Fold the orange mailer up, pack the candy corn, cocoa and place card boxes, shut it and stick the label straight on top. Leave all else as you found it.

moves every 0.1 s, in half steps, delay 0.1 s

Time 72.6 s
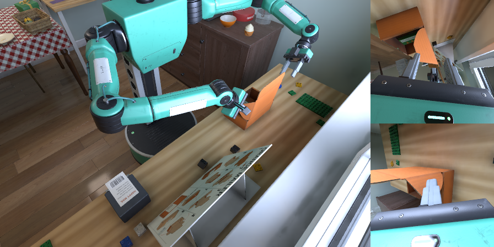C550 R567662405562574527453562438000e444613361 L623655453448558438550462422051e607606567

L494520492515490532500
R498498500 L494520492515490532500
Re506504502 L492520492515490534500e509524468
L492520494517490534500e506536470
L492518494518492530500e506538470
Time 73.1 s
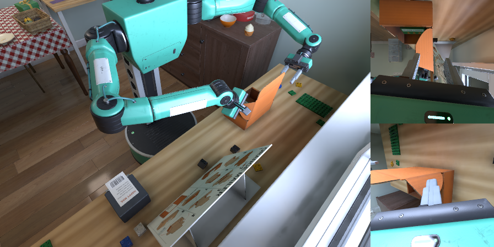C550 R567662405562574527453562438000e445613361 L622660451437549440565491424051e609612560

L494510496510496518500e504526478
hold
L498498500500500500500
hold
R498498502 L494498498
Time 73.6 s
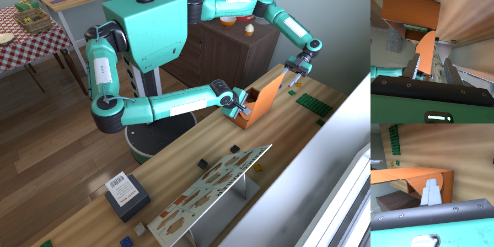C550 R567662405562574527453562438000e445613361 L622662450434547441566500425051e609615558

R498498512 L478498488502500502500
R500496526 L460498477504502502500e502518486
R501496532 L454498477e500518492
R503496534 L456498483e500506498
R506496530 L462496485
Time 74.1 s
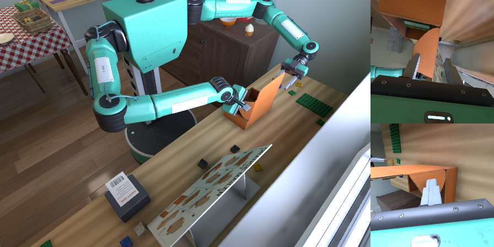C550 R568662411562574527453562438000e447612362 L614662446433547443566502425051e609616558

R510498526 L466496481
R510498518502500500500 L468496475
R504498510 L468498475500500502492
R500498506 L474498476
L478498476498500500479
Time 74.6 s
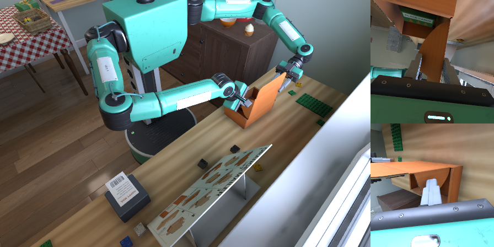C550 R570662414562574527453563438000e450612363 L607662440432547443566503425043e610617555

L490498476
L496498480
L500498488
hold
hold
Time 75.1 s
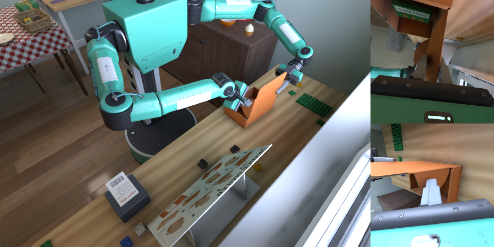C550 R570662415562574528453563438000e450612363 L606662436432546443566502424022e610618552

L498498500500498500490
R498498500 L498498500500498500490
L498498500500500500490
hold
hold
L496498500500500498494
